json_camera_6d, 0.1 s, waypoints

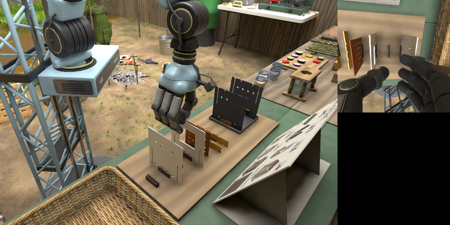R 24 21 719, -8 87 48, -70 29 -65, 17, tips 0 -22 176, 30 20 178, 0 19 178, -30 19 178. Camera 610, 1 -84 -55
{"arm": {"position": [0.024, 0.021, 0.719], "rotation": [0.710, 0.390, -0.586, -0.699, 0.290, -0.653], "gripper": 0.017, "thumb": [0.000, -0.022, 0.176], "index": [0.030, 0.020, 0.178], "middle": [0.000, 0.019, 0.178], "ring": [-0.030, 0.019, 0.178]}}

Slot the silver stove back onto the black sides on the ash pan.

{"arm": {"position": [-0.013, 0.043, 0.690], "rotation": [0.708, 0.389, -0.589, -0.699, 0.270, -0.663], "gripper": 0.018, "thumb": [0.000, -0.021, 0.176], "index": [0.030, 0.020, 0.178], "middle": [0.000, 0.018, 0.177], "ring": [-0.030, 0.019, 0.178]}}
